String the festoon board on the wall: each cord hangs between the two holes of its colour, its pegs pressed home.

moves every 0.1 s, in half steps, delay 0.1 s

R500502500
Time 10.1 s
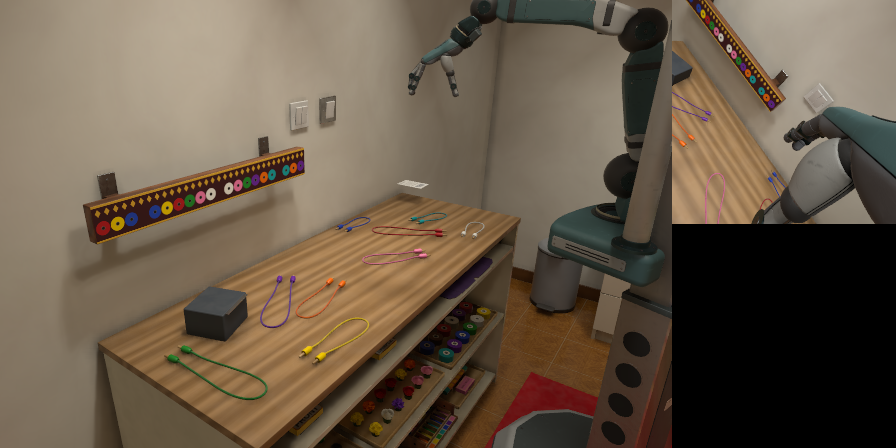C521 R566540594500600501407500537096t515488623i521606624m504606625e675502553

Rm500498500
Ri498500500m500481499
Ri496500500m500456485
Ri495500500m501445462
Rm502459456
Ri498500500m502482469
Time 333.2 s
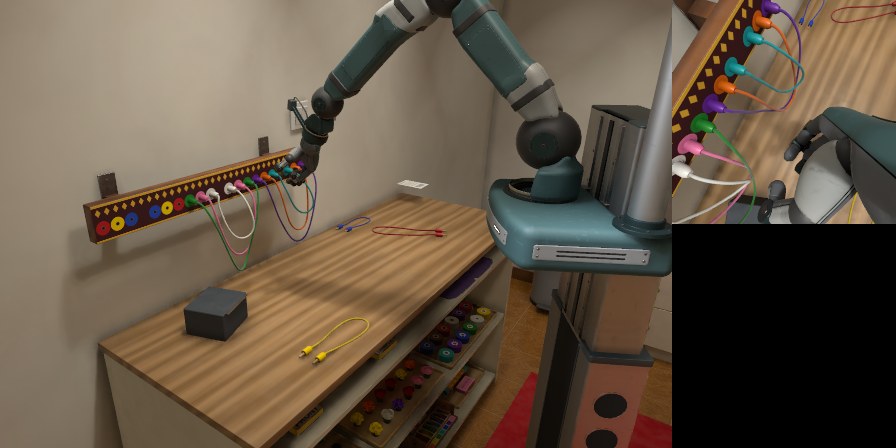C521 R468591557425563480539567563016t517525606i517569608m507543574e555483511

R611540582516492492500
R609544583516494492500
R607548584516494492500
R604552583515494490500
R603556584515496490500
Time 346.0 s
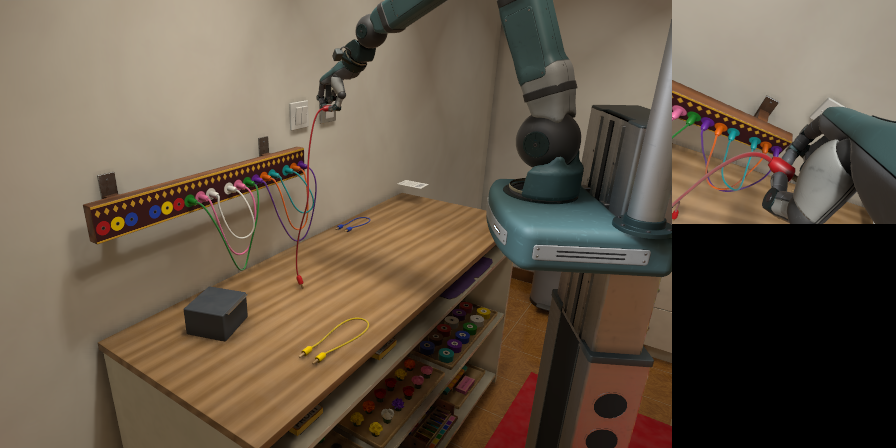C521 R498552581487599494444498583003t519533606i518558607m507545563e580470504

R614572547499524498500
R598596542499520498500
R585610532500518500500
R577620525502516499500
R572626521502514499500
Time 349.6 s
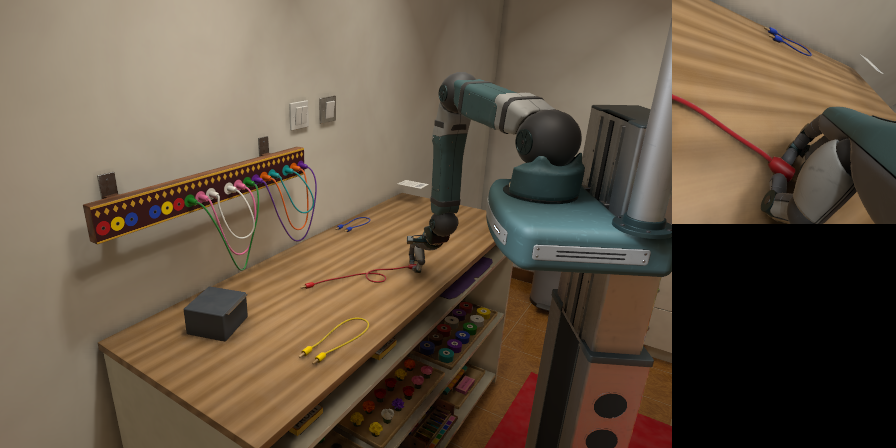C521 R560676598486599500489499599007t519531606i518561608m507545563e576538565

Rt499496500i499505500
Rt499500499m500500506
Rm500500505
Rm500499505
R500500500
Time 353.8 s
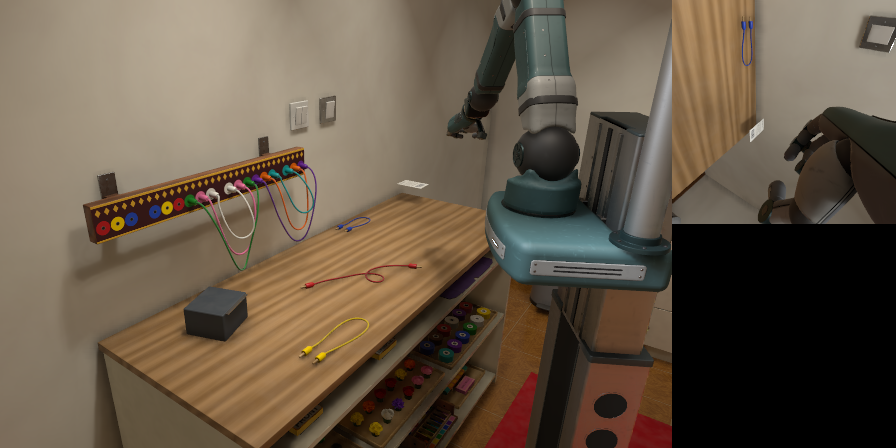C521 R604581634557556560421515560016t517525606i517569607m506543574e599482524

R500544500e501540497
R500542500e500540496
R499542498e500540496
R498542501e500540496
R498546501e499542498
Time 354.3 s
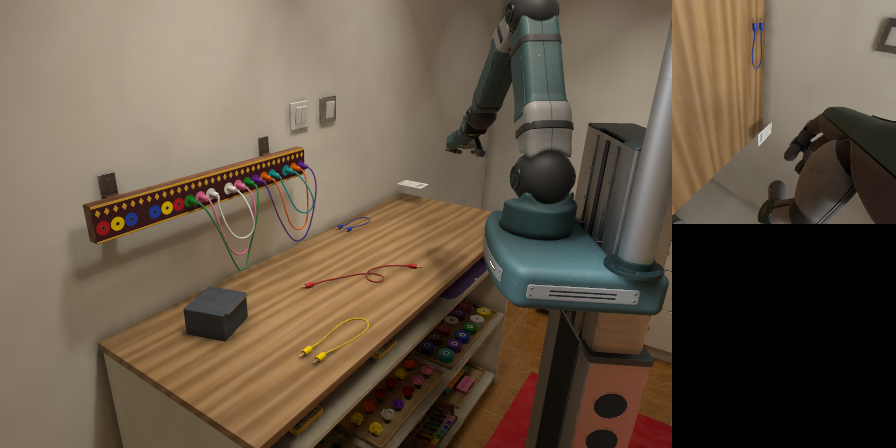C521 R604592634557556560421515560016t517525606i517569607m506543574e599493524

R500544500e501542497
R500544500e500540496
R500544500e501540497
R500544500e499540498
R500540500e500538496
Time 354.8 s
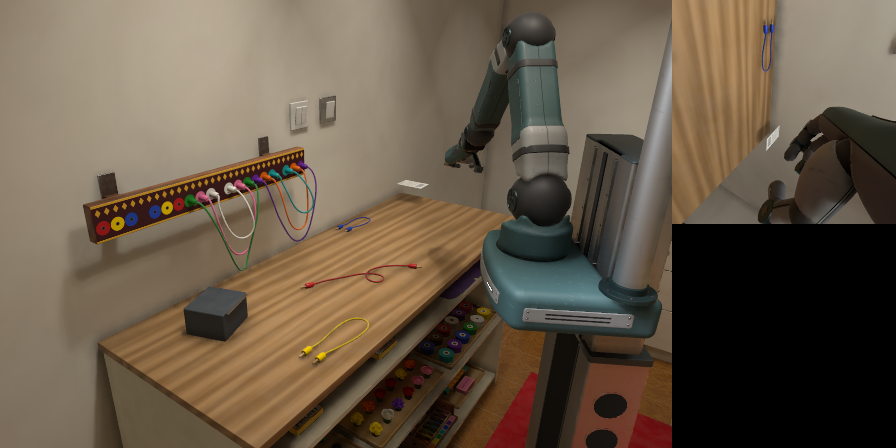C521 R604604634557556560421515560016t517525606i517569607m506543574e599505524

R500532500e500536491
R500520500e501526488
hold
R500504500
hold
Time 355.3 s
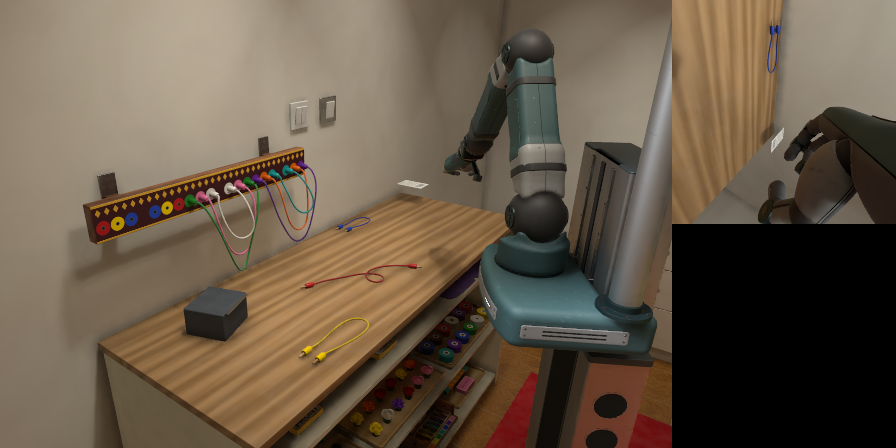C521 R604609634557556560421515560016t517525606i517569607m506543574e599513523

hold
hold
B500500501
B500500507
B500500516
B500500526
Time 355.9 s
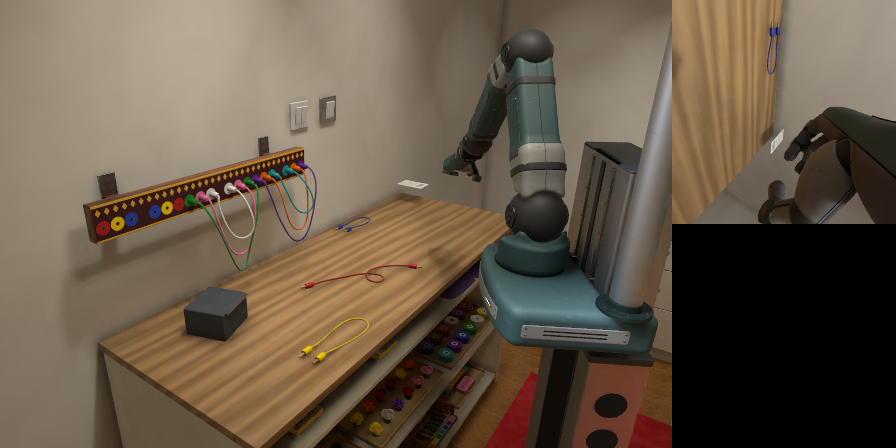C521 R602609634556556561420515559016t517525606i517569607m506543574e599513523

R499502498 B500500535
R497502499 B500500544
B500500552
B500500558
B500500565
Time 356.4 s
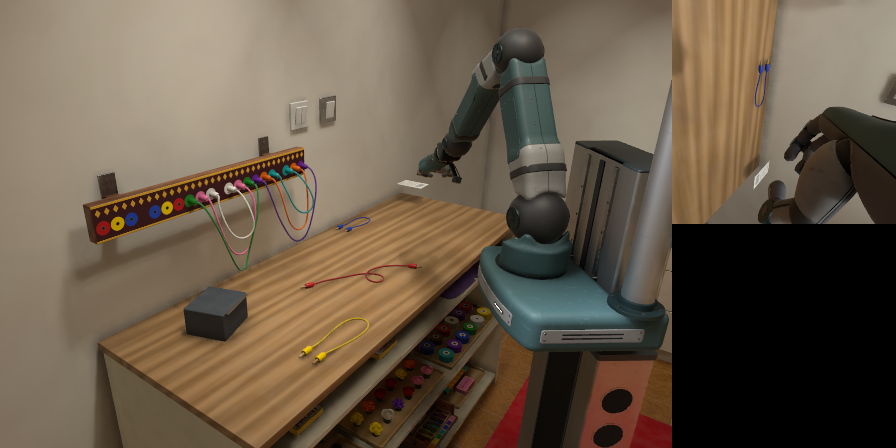C521 R578609630545557569412515546016t517525606i517569607m506543574e594513520

B500500571
B500500575
R498502498 B500500578
B500500580
B500500583
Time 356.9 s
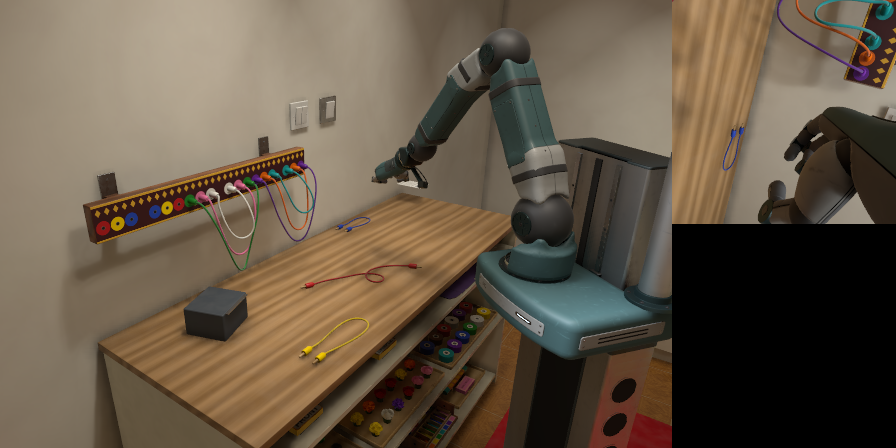C521 R539609614525557579403515520016t517525606i517569607m506543574e584513513

B500500583
B500500582
B500500579
B500500576
B500500571
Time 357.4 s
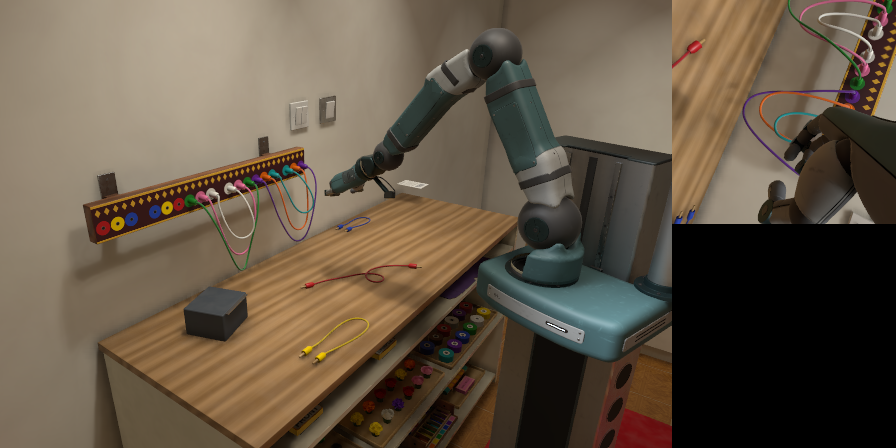C521 R503609585500557582402515490016t517525606i517569607m506543574e576513502

B500500567
B500500561
R500502500 B500500553
B500500546
B500500537
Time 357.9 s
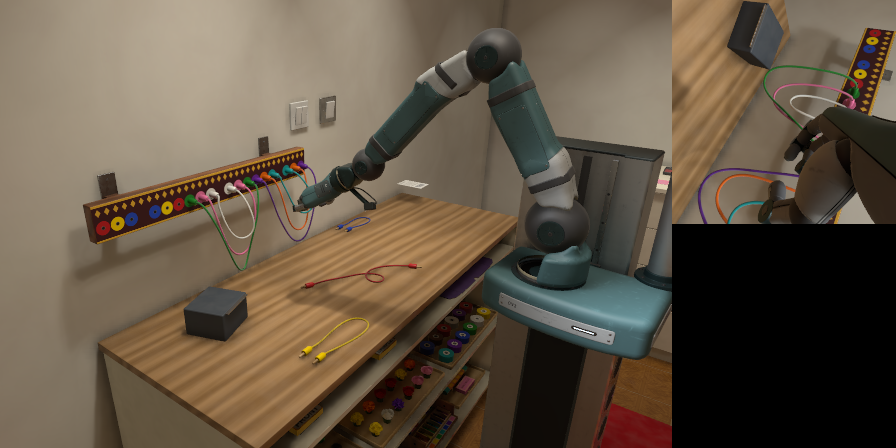C521 R481609555480557580407515466016t517525606i517569607m506543574e572513491

R500502500 B500500529
B500500519
B500500510
R501504503 B498500502
B493500499
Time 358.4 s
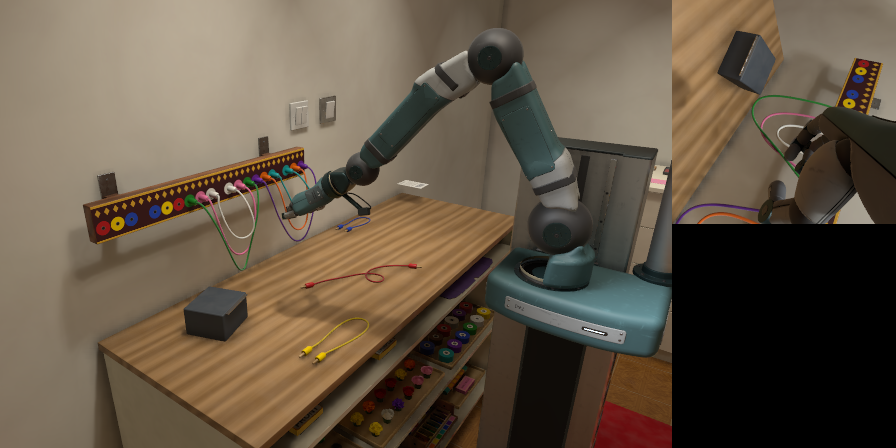C521 R477609546475556579409515461016t517525606i517569607m506543574e572513488

R502502501 B486500499
B478500500
B471500500
B465500500
B459500500
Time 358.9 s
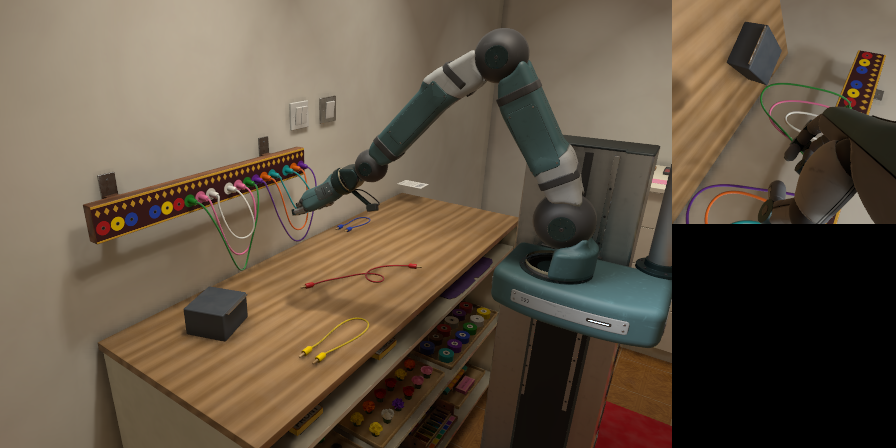C521 R484609555476556579409515461016t517525606i517569607m506543574e577513495

B452500500
B447500500
B442500500
B438500500
B434500500
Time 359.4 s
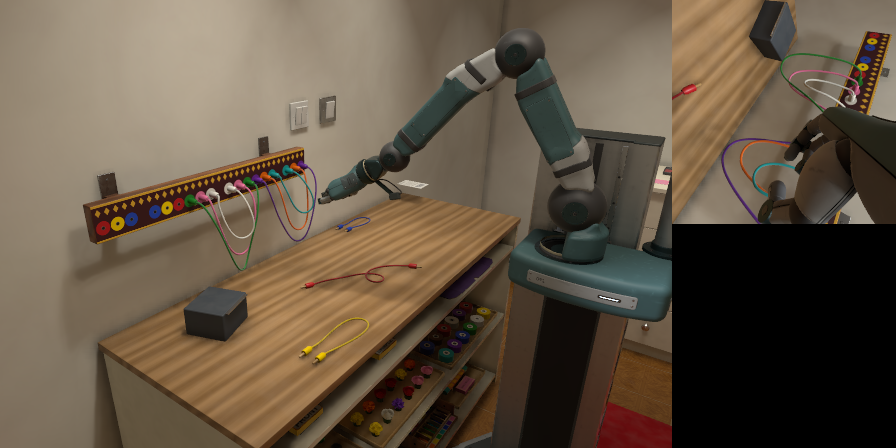C521 R500609577475556579409515461016t517525606i517569607m506543574e593513516

B431500500
B429500499
B428500499
B427500500
B427500500
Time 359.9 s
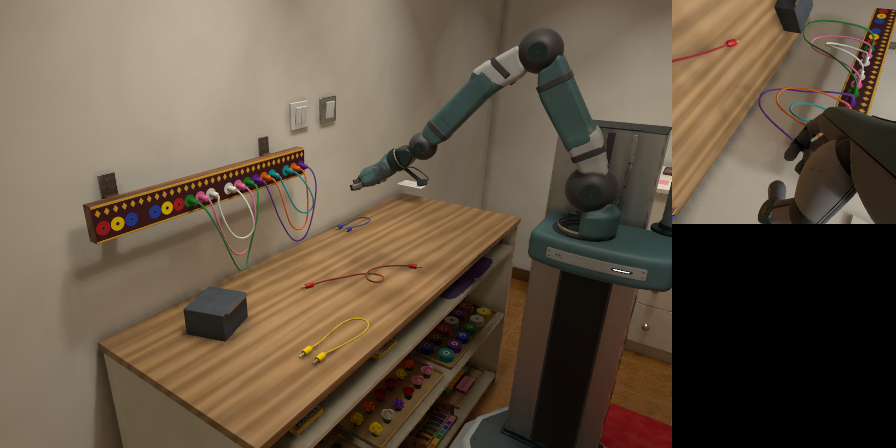C521 R523609608476556579409515461016t517525606i517569607m506543574e615513546

B427500500
B429500500
B431500500
B434500500
B437500500
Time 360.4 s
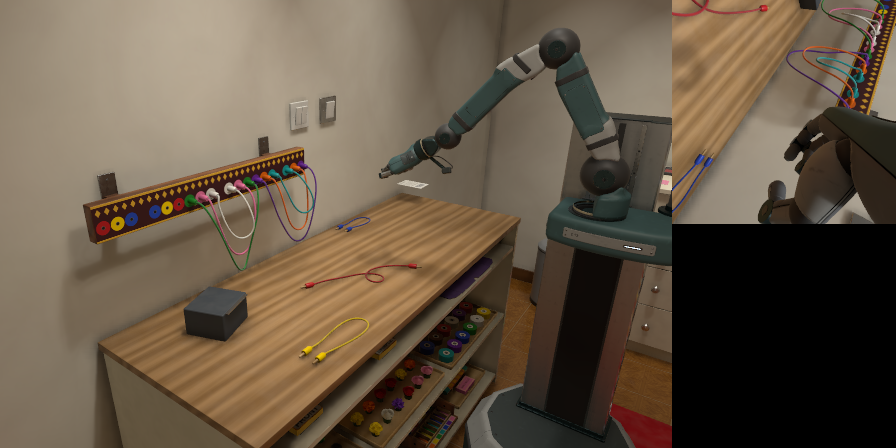C521 R546609638476556579409515461016t517525606i517569607m506543574e639513577

R498502499 B440500500
B446500500
B451500500
B457500500
B463500500
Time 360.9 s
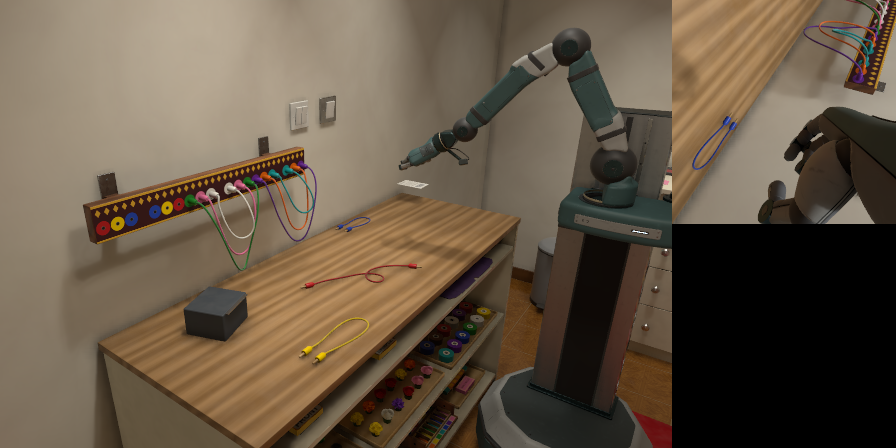C521 R564609662475556579409515461016t517525606i517569607m506543574e657513602

B469500500
B476500500
B483500500
B490500500
hold
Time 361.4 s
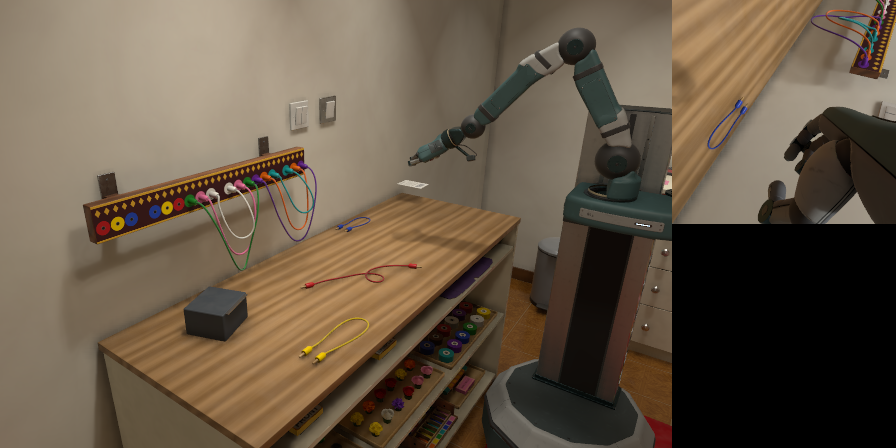C521 R572609673475556579409515461016t517525606i517569607m506543574e666513614

hold
hold
hold
hold
E495499
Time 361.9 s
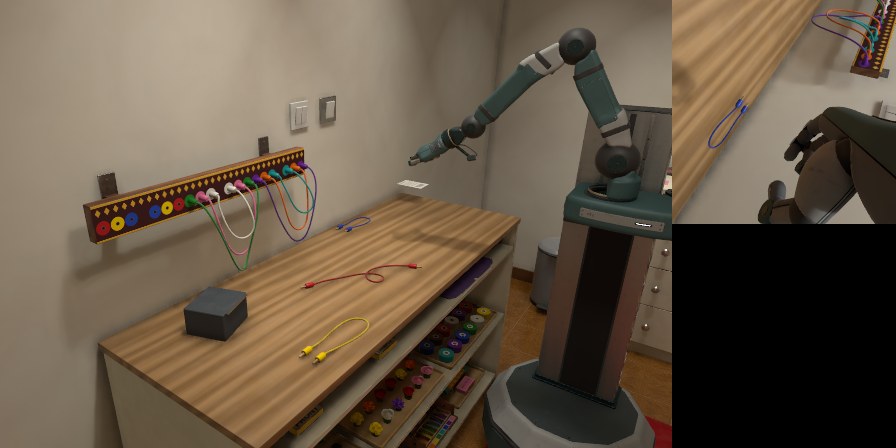C521 R572609673476556579409515461016t517525606i517569607m506543574e667513615

E476497
E446493
E412488
E383484
E365482
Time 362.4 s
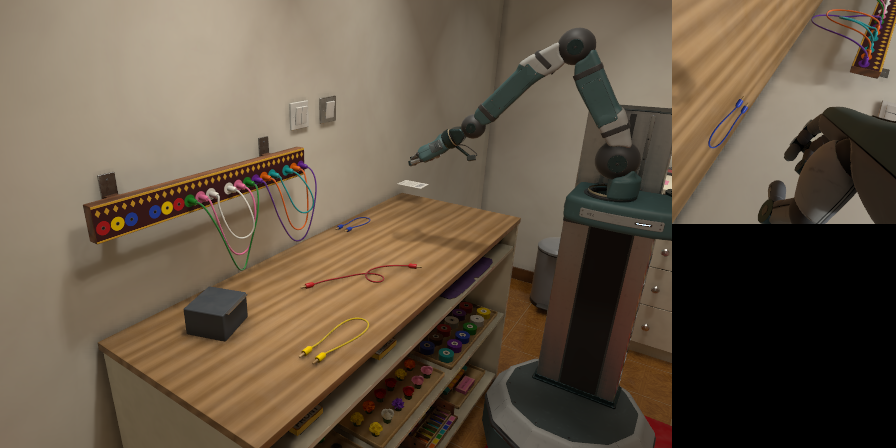C521 R572609673476556579409515461016t517525606i517569607m506543574e667513615

E359481
E368482
E390485
E423490
hold
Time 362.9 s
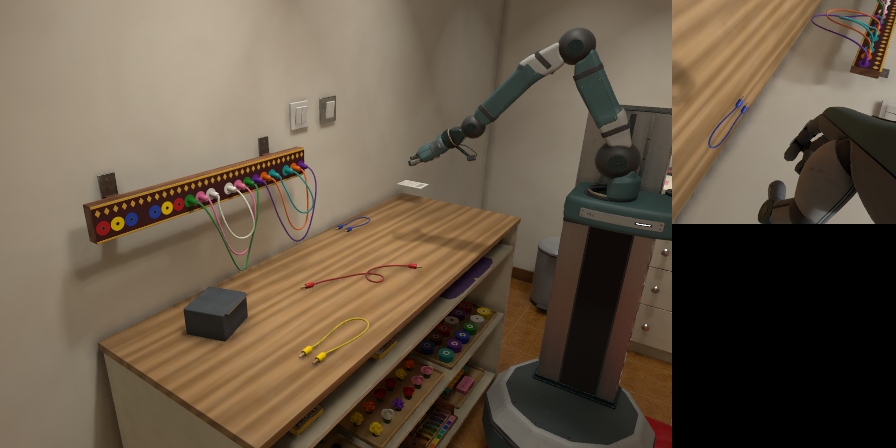C521 R572609673476556579409515461016t517525606i517569607m506543574e667513615

hold
hold
hold
hold
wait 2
R488526508t501505500i501495500
